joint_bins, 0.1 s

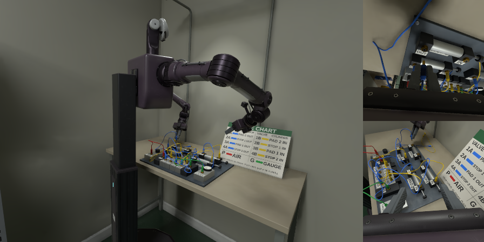R joints 82 92 -101 102 -50 49 19, 398 -316 1129, 10 82 -56, 99 -6 9, 70. L joints 81 43 -118 79 -68 34 -23, 381 234 963, -50 -32 -81, 55 -83 0, 11. Torso joints 915. Base. Camera -381 -991 1339, 54 83 -16, 84 -54 4

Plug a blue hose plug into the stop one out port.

128 128 128 128 128 128 128 161 126 126 128 125 129 128 127 0 128 128 128 128
